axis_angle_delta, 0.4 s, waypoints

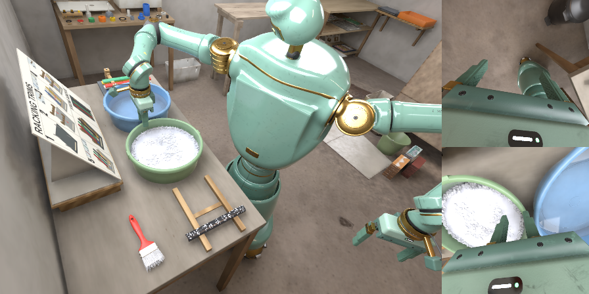R 370 -377 905, -1 0 -100, -36 -93 0, 32. L 300 470 936, 1 0 -100, 34 -94 0, 110. Base. Camera 818 209 1520, -63 -33 -70, -59 79 15

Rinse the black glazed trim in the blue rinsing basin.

right position: 4.0 9.1 0.0; rotation: -0.02 -0.03 1.00 0.5
left position: 0.0 0.0 0.0; rotation: -0.99 -0.07 0.09 0.1
base: 0.0 0.0 0.0
